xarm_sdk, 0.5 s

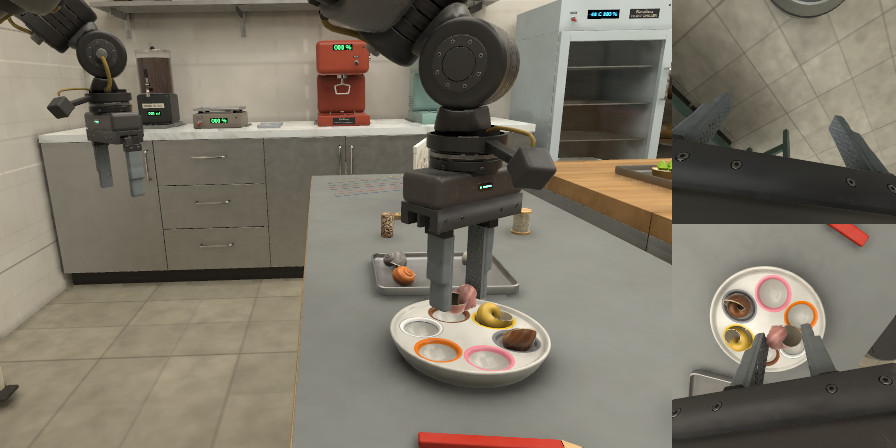R 510 -638 77, 0 0 -100, -97 24 0, 38. L 457 -22 116, 0 0 -100, 0 100 0, 110. Camera 112 -851 269, 70 66 -27, 68 -73 -2
right.set_servo_cartesian([509.6, -637.7, 76.6, -179.8, 0.1, -103.6])
right.set_gripper_position(294)
left.set_servo_cartesian([456.6, -22.0, 115.7, 180.0, 0.0, -180.0])
left.set_gripper_position(850)

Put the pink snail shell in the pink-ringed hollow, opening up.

right.set_servo_cartesian([504.0, -675.1, 72.7, -180.0, 0.1, -136.5])
right.set_gripper_position(279)
left.set_servo_cartesian([456.7, -22.1, 115.8, 180.0, 0.0, -180.0])
